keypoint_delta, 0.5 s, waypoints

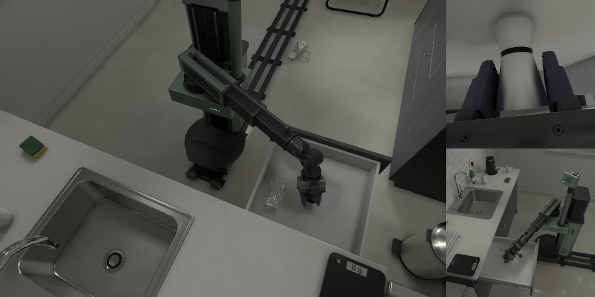R 272 1052 366, 4 79 -61, 100 0 6, 43. Camera 1872, -6 86 51, 100 7 0

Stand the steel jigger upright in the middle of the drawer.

R500500500471500498529500502
